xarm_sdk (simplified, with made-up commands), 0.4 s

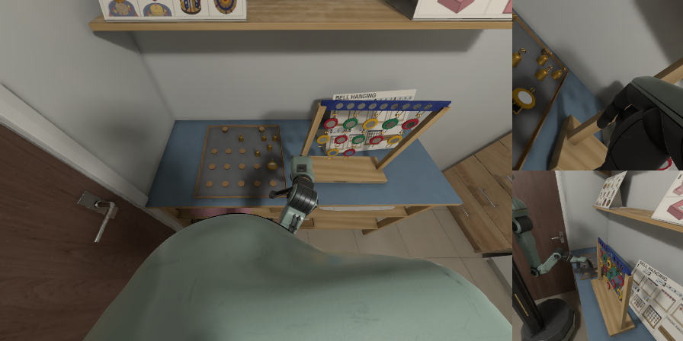R 404 -324 925, 21 -37 -91, 87 -36 35, 45, tips 19 12 149, 19 100 150, 8 52 90, -13 48 79. Base. Camera 96 -23 1550, 51 -18 -84, -33 -94 0
arm.set_servo_cartesian([403.9, -323.7, 925.1, 159.0, 14.1, 62.2])
arm.set_gripper_position(333)
arm.move_thumb(19.4, 11.6, 148.9)
arm.move_index(19.4, 99.7, 150.0)
arm.move_middle(8.3, 52.0, 89.8)
arm.move_ring(-13.4, 48.3, 79.3)
base.move(0.0, 0.0, 0.0)

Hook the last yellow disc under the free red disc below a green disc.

arm.set_servo_cartesian([440.3, -297.5, 910.8, 167.4, 11.0, 49.2])
arm.set_gripper_position(330)
arm.move_thumb(19.4, 11.7, 149.0)
arm.move_index(19.4, 99.9, 150.0)
arm.move_middle(8.3, 52.1, 89.0)
arm.move_ring(-13.4, 48.0, 78.6)
base.move(0.0, 0.1, 0.0)
